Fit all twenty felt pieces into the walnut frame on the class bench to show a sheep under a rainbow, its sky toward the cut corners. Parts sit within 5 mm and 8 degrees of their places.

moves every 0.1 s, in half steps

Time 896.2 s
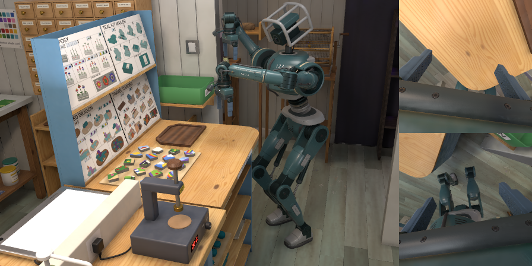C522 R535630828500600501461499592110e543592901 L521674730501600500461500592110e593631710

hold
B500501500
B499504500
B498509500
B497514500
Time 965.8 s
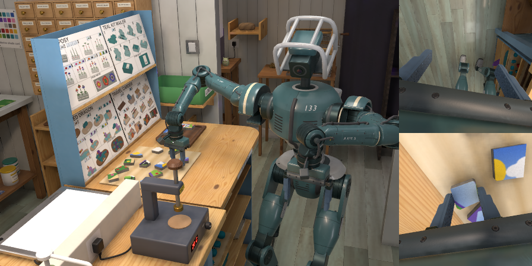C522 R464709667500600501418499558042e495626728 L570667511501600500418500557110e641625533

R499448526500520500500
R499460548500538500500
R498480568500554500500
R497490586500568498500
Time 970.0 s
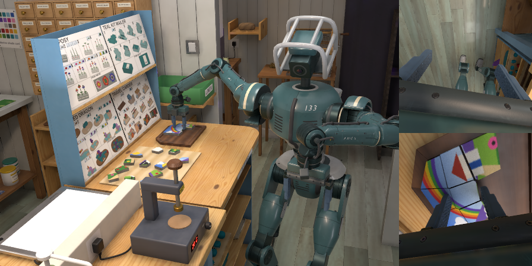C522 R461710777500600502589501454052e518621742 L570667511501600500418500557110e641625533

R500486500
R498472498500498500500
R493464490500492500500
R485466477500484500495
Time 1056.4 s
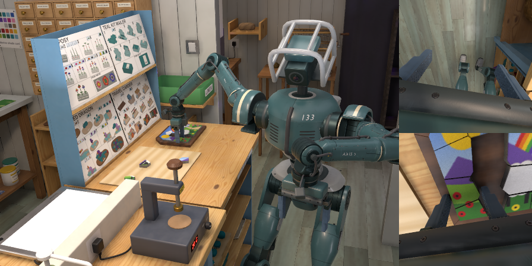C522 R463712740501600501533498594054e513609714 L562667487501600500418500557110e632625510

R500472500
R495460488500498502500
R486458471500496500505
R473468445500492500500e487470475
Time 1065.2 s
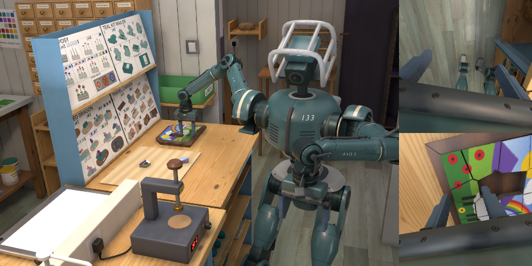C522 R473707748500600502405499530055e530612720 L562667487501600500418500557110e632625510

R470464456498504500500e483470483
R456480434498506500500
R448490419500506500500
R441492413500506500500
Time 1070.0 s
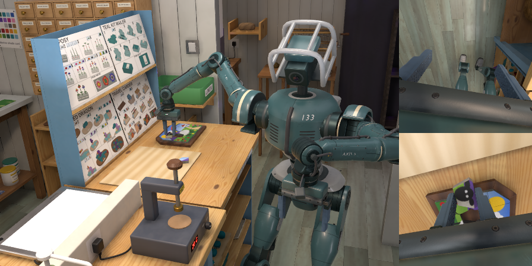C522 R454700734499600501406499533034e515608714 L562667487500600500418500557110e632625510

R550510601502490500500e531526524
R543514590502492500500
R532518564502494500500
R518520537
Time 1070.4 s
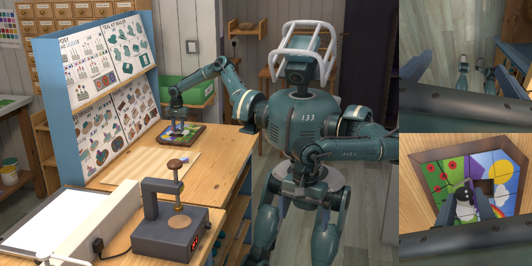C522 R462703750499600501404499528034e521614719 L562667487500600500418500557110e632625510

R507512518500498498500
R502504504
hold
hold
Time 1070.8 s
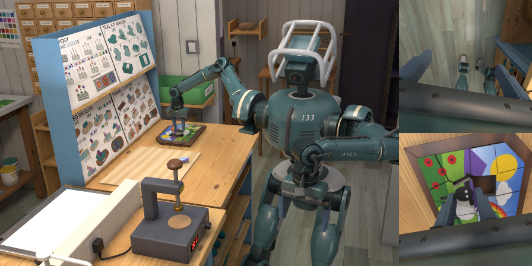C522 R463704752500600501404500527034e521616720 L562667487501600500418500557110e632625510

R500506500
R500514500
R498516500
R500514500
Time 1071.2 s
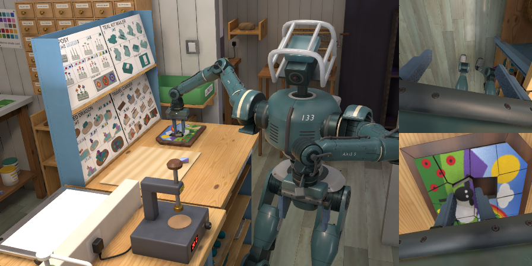C522 R463707752500600501404500527034e521617720 L562667487501600500418500557110e632625510

R500514500
R500514500
R500510500
R500508500
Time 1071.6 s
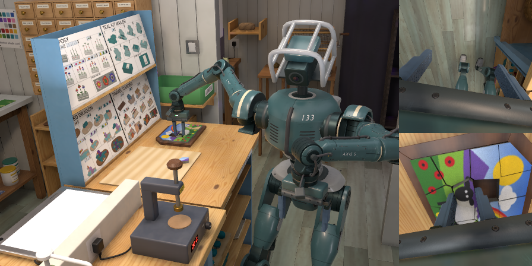C522 R463710752500600501404500527034e520619720 L562667487501600500418500557110e632625510

R502506500
R500506500500500500510
hold
hold
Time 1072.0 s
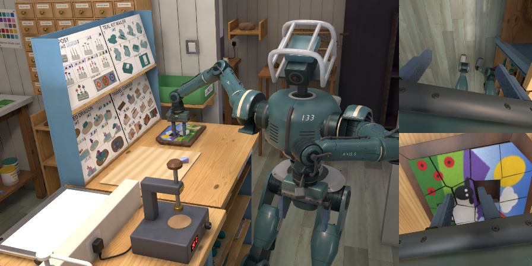C522 R463711752500600501404500527044e520619720 L562667487501600500418500557110e632625510

hold
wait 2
R500486500
R502472498
R503462486502506500500
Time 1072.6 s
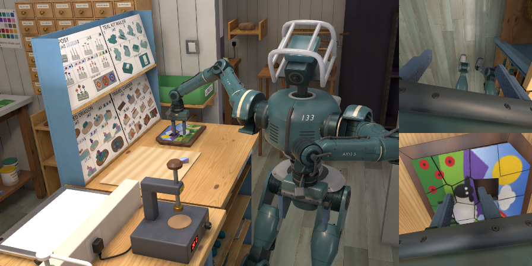C522 R463709752500600501404500527044e521618720 L562667487501600500418500557110e632625510

R504462470500516500503e509454483
R507470442500532500500
R511480413500544500500
R514488391500554500500
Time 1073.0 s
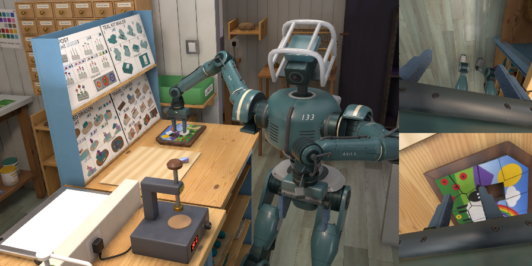C522 R464701739500600502412499547047e522606715 L562667487501600500418500557110e633624510

R516492379500562500500e487430447
R515496377498564500500e477432439
R514498379498562500500
R513502401498552500500
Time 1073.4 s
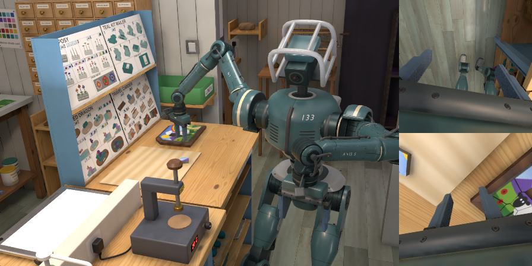C522 R467700713500600502442498581047e518591702 L562667487501600500418500557110e633624510

R510506421498540500500e458460432
R507506438498532500500e441462413
R502504464498520500500e457478438
R499502488498508500500e485494479
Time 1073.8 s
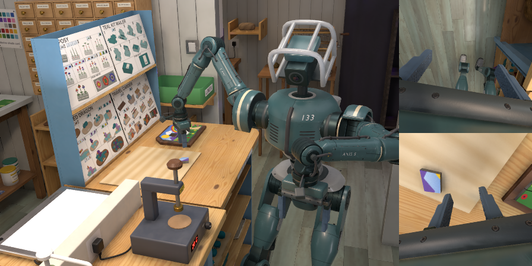C522 R468701700500600502463498593047e508584687 L562668487501600500418500557110e633625510

Re498500500
hold
hold
R501508490500504500500e498504502
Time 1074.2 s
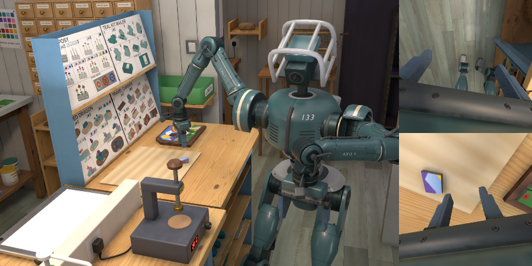C522 R468701700500600501464499593047e508584687 L562667487501600500418500557110e632624510

R503514478500510500500e494506502
R504520462500518500500e488504499
R505520452500524500500e483504489
R507518446500526500500e481500481
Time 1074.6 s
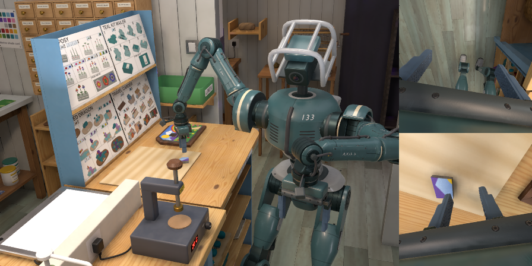C522 R469705692500600501476499597047e505585686 L562667487501600500418500557110e633625510

R505512448500526500500e481498477
R504508458500522500500e485496481
R504506472500514500500e491498486
R503502486500506500500e498498494
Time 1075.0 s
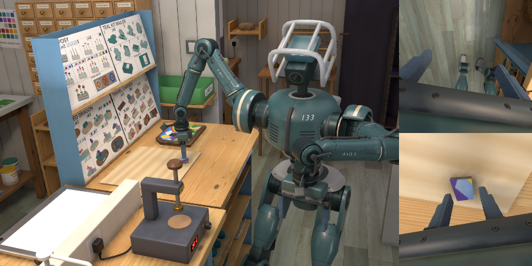C522 R470707683500600502491498600047e502585682 L562667487501600500418500557110e633625510

hold
hold
hold
R498508500
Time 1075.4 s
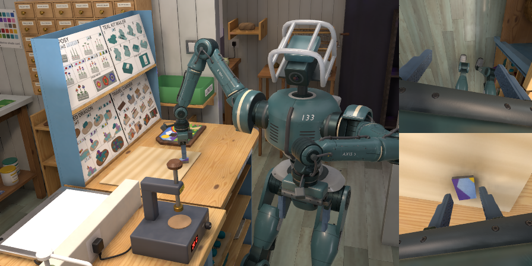C522 R470707682500600502492498600047e502584682 L562667487501600500418500557110e632625510

R500516500
R500520500e487514511
R500520500e489514515
R500516500
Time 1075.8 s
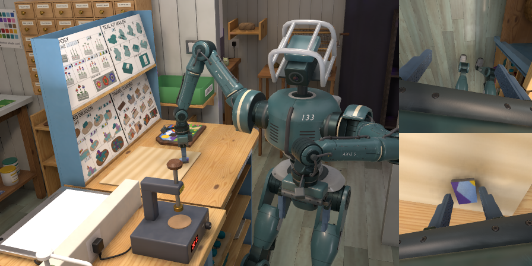C522 R470711682500600502492498600047e499587683 L562667487501600500418500557110e632624510

R500510500500502502500
hold
R500500500500500500500
hold
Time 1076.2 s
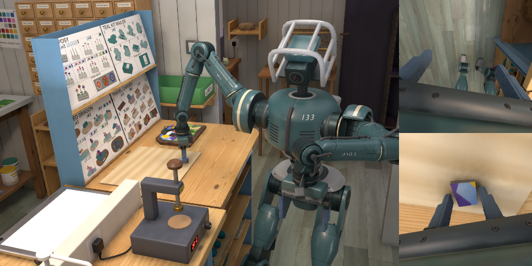C522 R470712682499600502493498600047e498588683 L562667487501600500418500557110e633625510

R500500500500500500484
hold
hold
hold
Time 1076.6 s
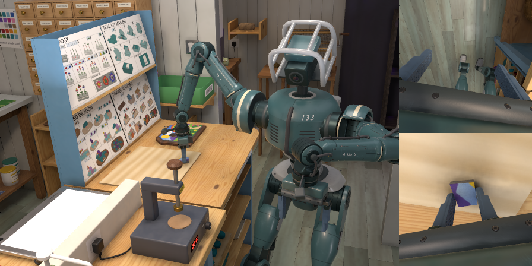C522 R470712682499600502493498600036e498588683 L562667487501600500418500557110e633625510

hold
hold
hold
R500500500500500500497
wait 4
R500490500e515496511
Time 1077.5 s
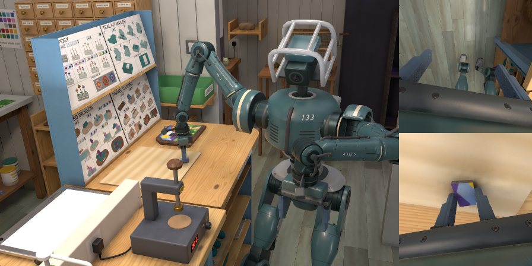C522 R470712682499600502493498600033e498588683 L562667487501600500418500557110e633625510

R498478502500498500500
R491474515500494500500
R482476531500486500500e534506540
R473480552500478500500e537516554
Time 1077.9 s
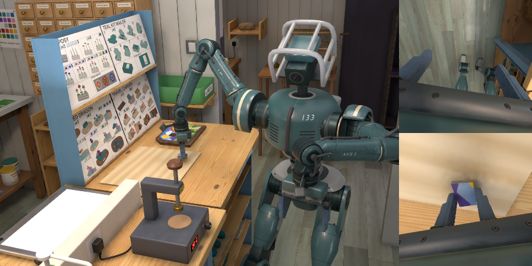C522 R468707686499600501487498599033e505587689 L562667487501600500418500557110e633625510

R466480572500470500500e537524558
R465480586500462500500e535532560
R467482598500454500500e533540560
R470488606500450500500e527544557
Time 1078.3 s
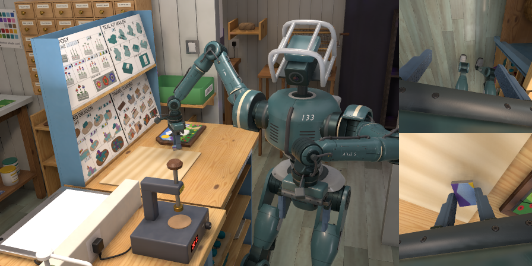C522 R461703704499600501461499592033e513594702 L562667487500600500418500557110e633625510

R474490612502448500500
R478494611502446500500
R482498609502446500500
R486500607502446500500
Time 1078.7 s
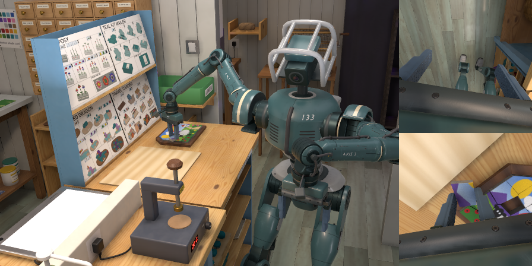C522 R456701728500600501428500570033e517606713 L562667487500600500418500557110e633624510

R488502605502448500500
R489508595502454500500
R491510585502458502500
R492510567502466502500
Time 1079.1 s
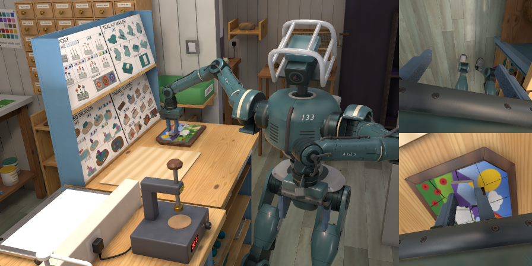C522 R455703749500600501409500541033e517619719 L562667487501600500418500557110e633625510

R493510548502476500500
R495506526502486500500
hold
hold
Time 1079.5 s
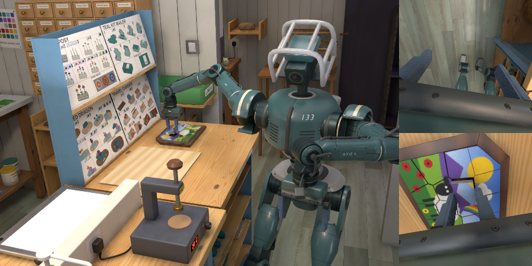C522 R454704755500600501404500529033e515624720 L562667487501600500418500557110e633624510

hold
R500506502500500500500
R500514502
R500516502
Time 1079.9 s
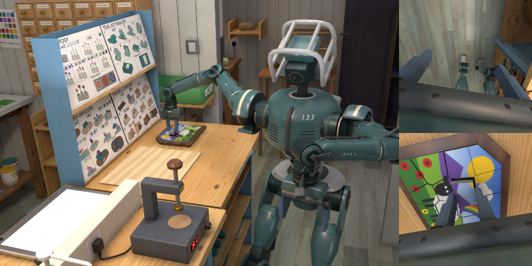C522 R454706756500600501404500529033e514624720 L562667487501600500418500557110e633624510

R500514500
R500514500
R500516498
R500512500
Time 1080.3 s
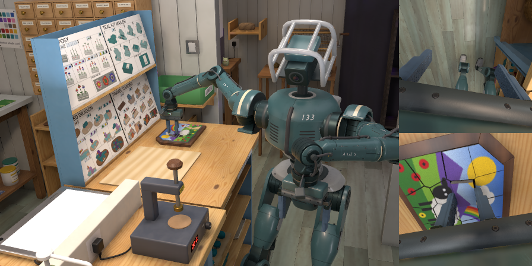C522 R454709756500600501404500529033e514626721 L562667487501600500418500557110e633624510

R500510500
R500506500
R500504500500498500510
R500502500
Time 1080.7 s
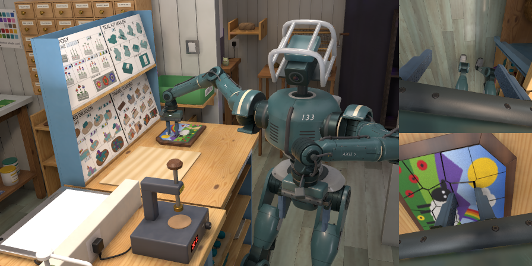C522 R454710756500600501404500529037e514627721 L562667487501600500418500557110e633624510

R500502500500500500500
hold
R500500500
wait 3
R500486500e498488496
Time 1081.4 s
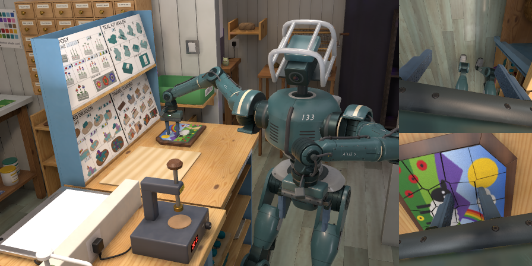C522 R454710756500600501404500529043e514627721 L562667487501600500418500557110e633624510

R500472502e502482496
R504462508e506482498
R509456516500500500540e510484499
R518448531500500500540e514484499
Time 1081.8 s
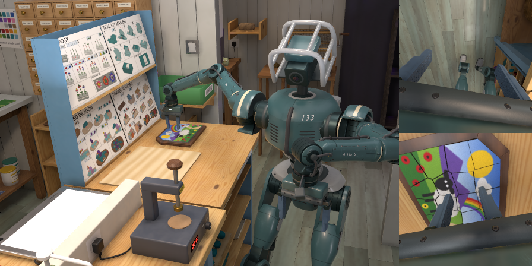C522 R455703757500600502404500529045e515623720 L562667487501600500418500557110e633625510

R527440547500500500540e514486501
R531424556498502500540e514486497
R535410560500502500540
R533410558500500500538
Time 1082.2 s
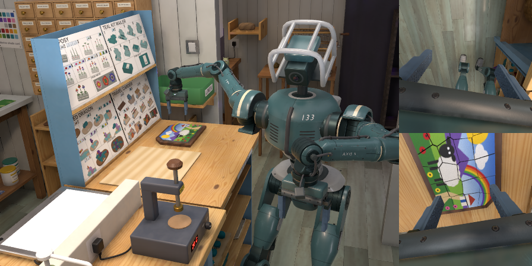C522 R463684770500600502404499530086e518620720 L562667487501600500418500557110e632625510

R529422551
R520446537
R511468521
R505486510
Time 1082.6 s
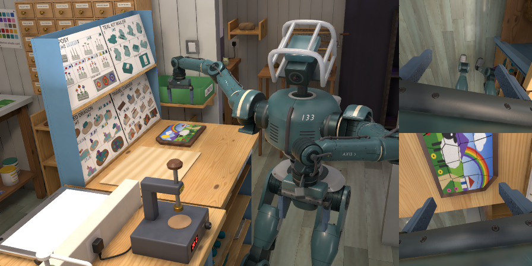C522 R466673777500600501404500529110e515621719 L562667487501600500418500557110e633625510

hold
hold
hold
R500500500
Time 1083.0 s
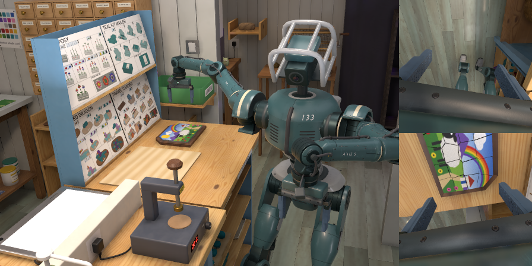C522 R467673777500600501404500529110e515621719 L562667487501600500418500557110e633625510

hold
hold
hold
hold
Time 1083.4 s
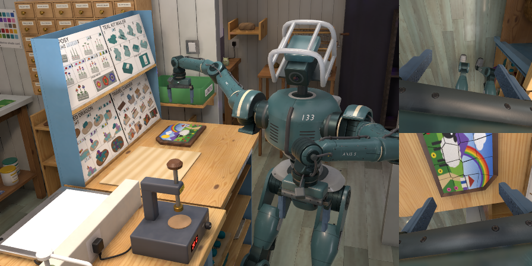C522 R467673777500600501404500529110e515621719 L562667487501600500418500557110e633625510

done
